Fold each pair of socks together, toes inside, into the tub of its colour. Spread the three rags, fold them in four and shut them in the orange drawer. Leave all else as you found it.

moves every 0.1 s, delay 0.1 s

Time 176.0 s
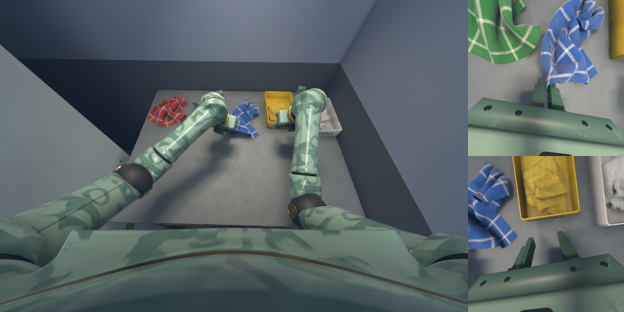C560 R554629361497590543600500507046e551606270 L493634360511590541597500475008e439597284 E500560

L468498475499488501500
L466499473499488500500
L467500474500489500500e478510476
L479500483500493501500e485505486
L492500494
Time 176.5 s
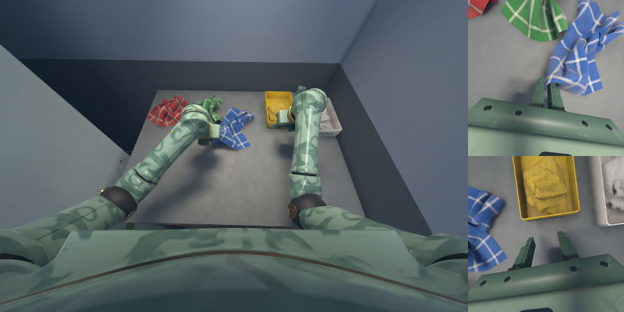C560 R554629361497590543600500507046e551606270 L477634347502590543600499496008e428604272 E500560

hold
hold
hold
hold
hold
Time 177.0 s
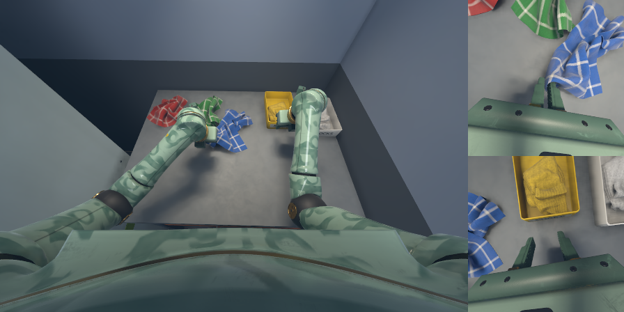C560 R554629361497590543600499507046e551606270 L475634345501591542600500498008e427604271 E500560

hold
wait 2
R490500493497494500500
R480500486495488499500e498501497
R475500483494485498500e501502496
R476501484494485498500e499501498
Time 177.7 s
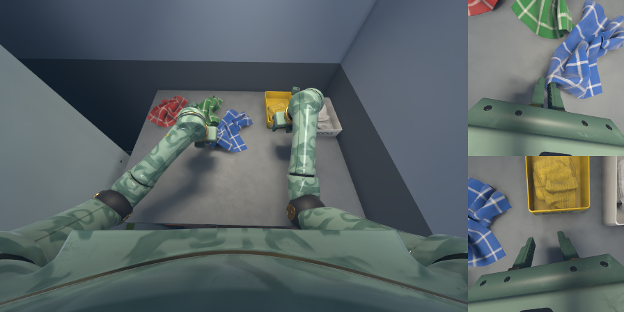C560 R549629357494592538598499518046e550606269 L475634345501591542600500498008e427604271 E500560

R476502485494485499500e498500500
R476502487494486499500e499499501
R477501488494486499500e497498503
R476501489494485499500e496497504
R476503489495486498500e495497503
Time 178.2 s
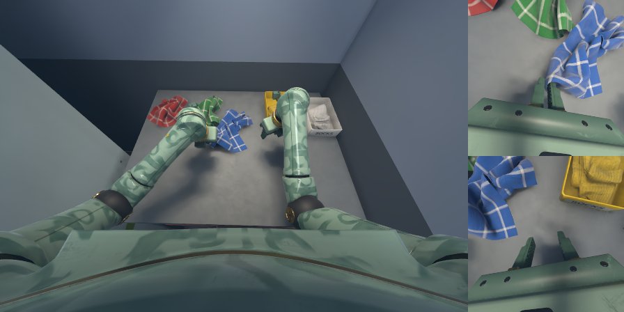C560 R536630350488596526590499544046e549606269 L475634345501591542600500498008e427604271 E500560

R477505491496488498500e494497501
R476507492496488498500e499498502
R476510493496488498500e504499505
R477512494497489498500e503499505
R479511495497489499500e499498504
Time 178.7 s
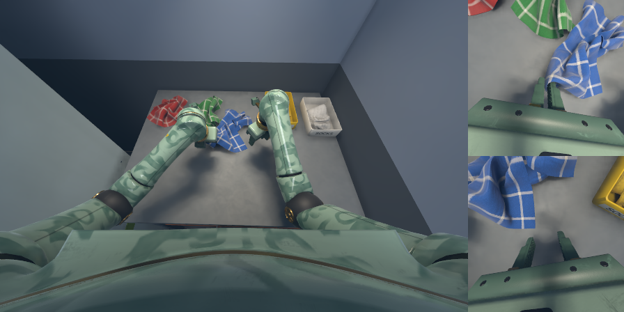C560 R524634346488598516577499563046e549605271 L475634345501591542600500498008e427604271 E500560

R486507496498493499500e498498503 L500499499
hold
hold
hold
R493502501501493502500
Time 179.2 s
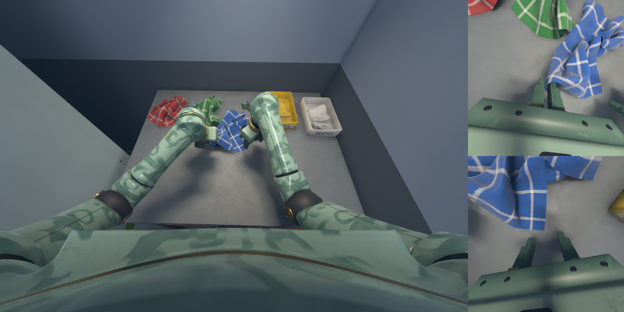C560 R519637344489599513572499569046e548605272 L475634345501591542600500498008e427604271 E500560

R486504503502486504500
R485505503502484504500
R486506503502484504500
R487506502503484505500
R489506501503484505500
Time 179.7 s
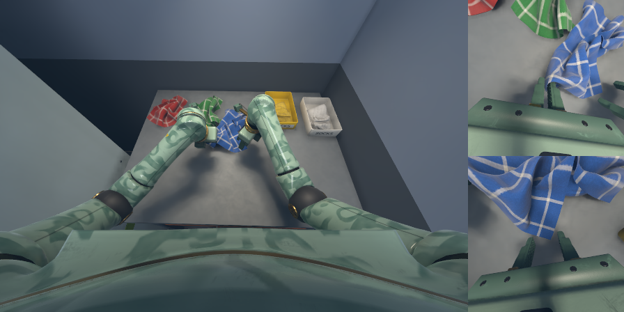C560 R512639346480597512553501585046e551604274 L475634345501591542600500498008e427604271 E500560

R492506501503483505500
R495507500502484504500
R498507500501491502500
R499507500501497501500
R500508500
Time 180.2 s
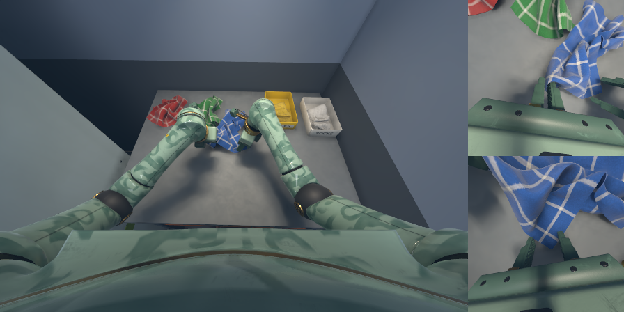C560 R509643346471595510532500595046e555604276 L475634345501591542600500498008e427604271 E500560

R501509499
R500509499
R500508499
R500505499
R500504499499500500497
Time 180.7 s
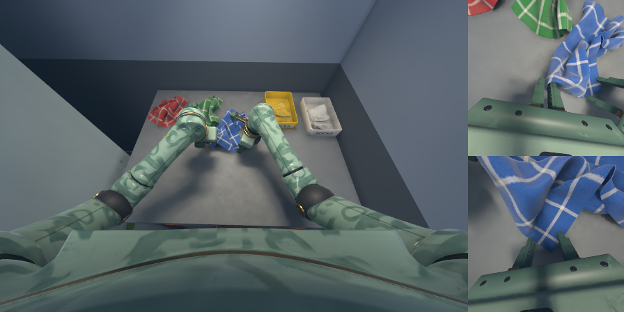C560 R509647346471595511532499595046e556604275 L475634345501591542600500498008e427605271 E500560

hold
hold
hold
hold
R500504499499500500492
R500503499499500500490
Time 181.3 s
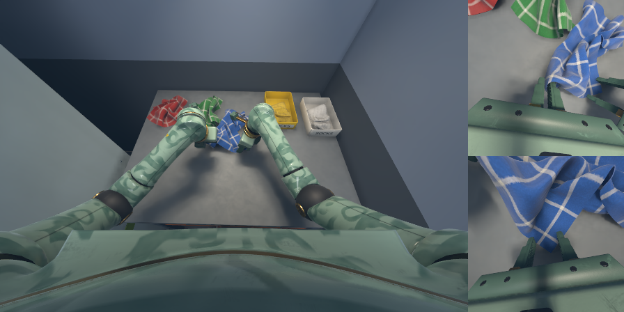C560 R509647347471595511532499595035e556604275 L475634345501591542600500498008e427604271 E500560

R500503498499500500493
hold
hold
R500503499499500500492
hold
